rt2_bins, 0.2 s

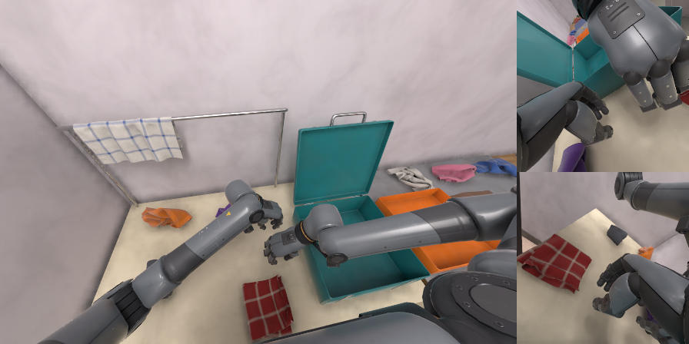R 314 -120 84, 0 0 -100, 8 100 0, 22, tips 17 27 124, 25 66 125, 6 66 125, -14 66 121. L 432 -107 85, -1 6 -100, -10 99 7, 22, tips 17 -28 123, 25 -66 125, 6 -66 125, -14 -66 121. Base. Head -10 45. Camera 133 -14 681, 69 -12 -71, -17 -98 0

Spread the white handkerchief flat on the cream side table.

0 132 130 130 127 128 123 195 128 128 128 128 128 128 128 128 128 128 128 128 131 133 130 128 128 133 197 128 128 128 128 128 128 128 128 128 128 128 128 128 128 128 128 128
